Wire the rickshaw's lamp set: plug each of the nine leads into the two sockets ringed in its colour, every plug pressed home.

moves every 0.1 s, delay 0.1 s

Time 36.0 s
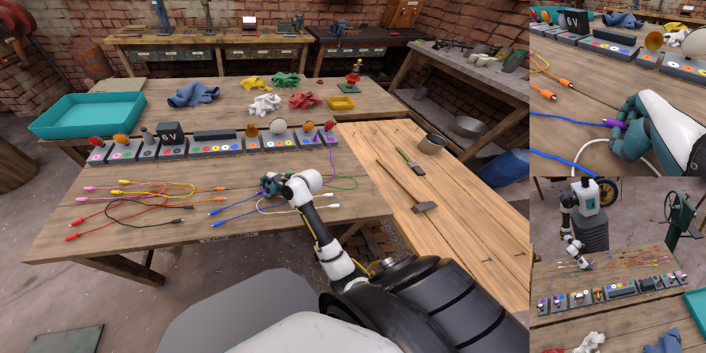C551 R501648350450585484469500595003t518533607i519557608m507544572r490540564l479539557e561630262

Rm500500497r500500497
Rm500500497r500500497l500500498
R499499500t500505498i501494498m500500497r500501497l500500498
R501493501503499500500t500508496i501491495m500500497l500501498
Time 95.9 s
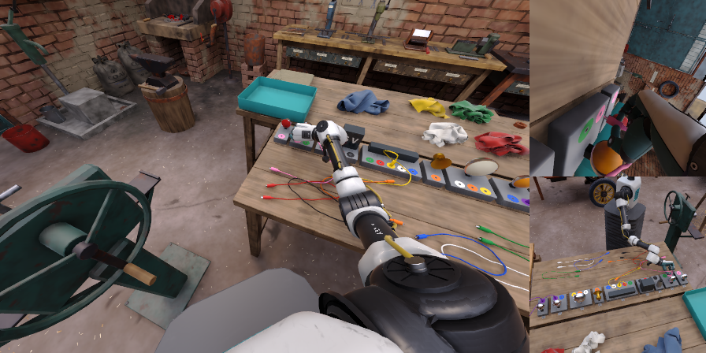C551 R543631426500544590401510495001t520535606i518557608m507545563r490543556l478542551e567604306

R499503498
R500503495
R500503491
R501503492
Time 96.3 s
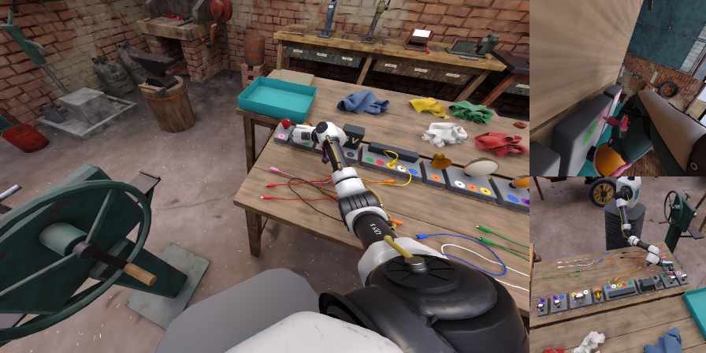C551 R543633426499543590401510494002t518535606i518557608m507545563r490543556l478542551e567605305

hold
R501502498
hold
R501501498
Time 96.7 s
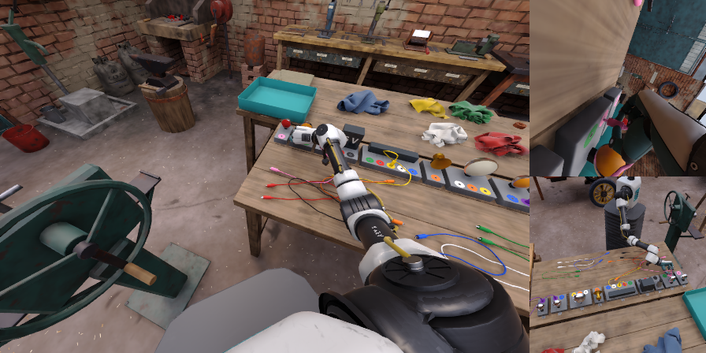C551 R543633425499543590401510494002t518535606i518557608m507545563r490543556l478542551e568605305

R500498502
R500494506
R500491505
R499489501
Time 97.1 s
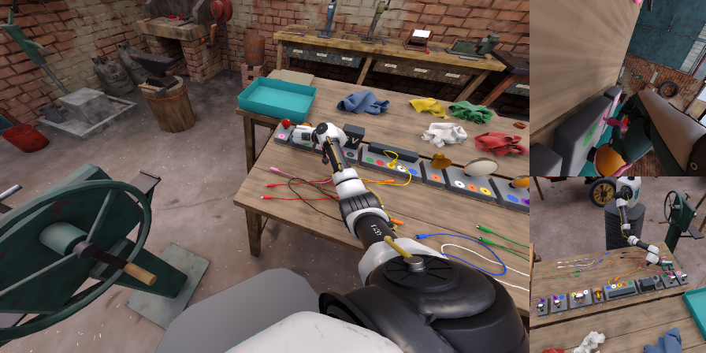C551 R544632426499544590401510494002t518535606i518557608m507545563r490543556l478542551e566604306

hold
R499495498
hold
hold
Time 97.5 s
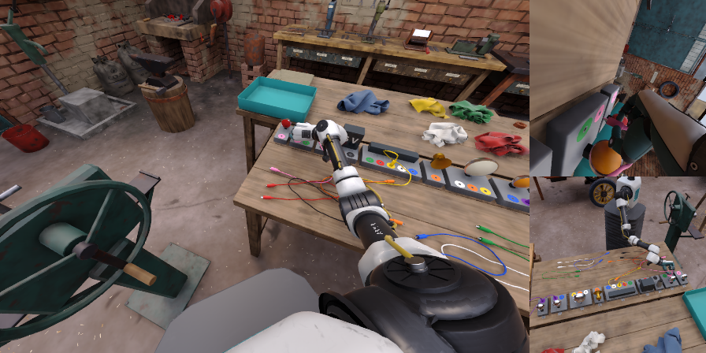C551 R543631427500544590401510494002t518535606i518557608m507545563r490543556l478542551e567604306

hold
R500497496499500504500
R501497494498500508500
R502499493498500507500
R501501494499500504500
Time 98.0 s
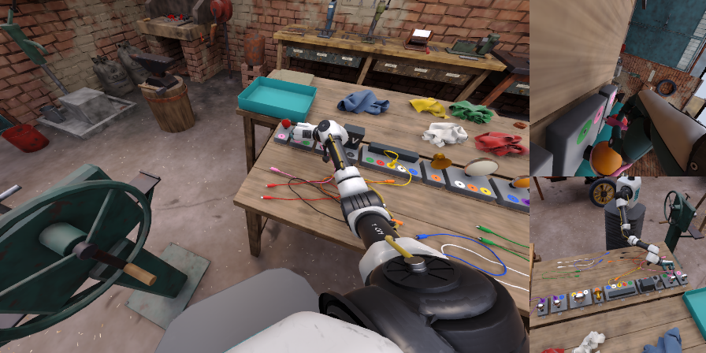C551 R544630426497545589400505494002t518535606i518557608m507545563r490543556l478542551e568604306

R499502496499500502500
R499502498
R499502499
R499503498
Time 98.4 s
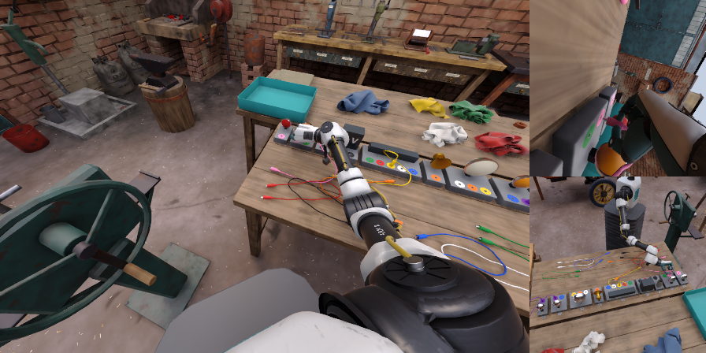C551 R544632425495546588400501495002t518535606i518557608m507545563r490543556l478542551e569604305

R500504497
R500504495
R500503495
hold
